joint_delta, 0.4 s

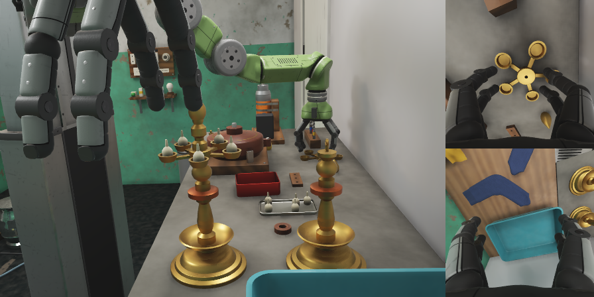R joints 46 -7 95 29 109 160 -27, 385 -512 342, 0 0 -100, 0 100 0, 126, tips 18 -74 147, 18 74 147, -18 74 147, -18 -74 147. L joints 41 11 21 55 146 106 -80, 427 497 35, 0 0 -100, 99 -10 0, 76, tips 19 46 147, 18 -46 147, -18 -46 147, -18 46 147. Torso joints 817. Base. Camera 540 -766 391, -31 91 -27, 95 31 -6

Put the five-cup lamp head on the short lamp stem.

L506482501515505491508499t500500500i500500500m500500500r500500500 B500500500
